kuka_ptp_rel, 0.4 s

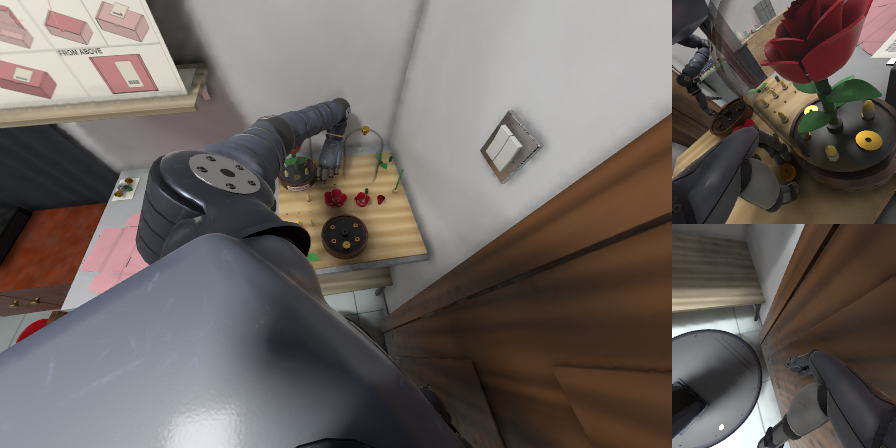R joints -46 5 -9 126 0 -68 3, 153 -164 728, -43 0 -90, 89 15 -43, 96, tips 15 -12 123, 21 106 124, 4 106 125, -13 107 122, -28 104 102. L joints 47 49 -51 39 79 -109 -153, 420 525 825, -8 9 -99, 76 65 0, 32, tips 15 -23 125, 23 -70 125, 6 -71 126, -10 -40 66, -22 -39 60. Torso joints 763. Base. Head 51 60. Camera 92 52 1458, 31 38 -87, 77 -63 0

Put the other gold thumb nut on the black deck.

L: GRIP(20.4)
L: SET_thumb({thumb_x -0.1, thumb_y -5.8, thumb_z -0.1})
L: SET_index({index_x -0.1, index_y 4.9, index_z -0.4})
L: SET_middle({middle_x 0.0, middle_y 5.7, middle_z -0.1})
